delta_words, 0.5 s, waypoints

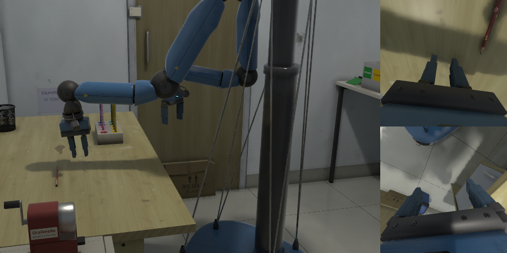R -71 535 1923, 0 100 0, -60 0 -80, 94. L -377 536 1469, 10 99 8, -99 10 -11, 30. Base. Camera 576, 0 28 96, 100 -1 0

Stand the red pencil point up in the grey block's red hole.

R right 0 L left 48 up 5 near 124 tipnear 34 ccw 6 tipright 1 B500500500
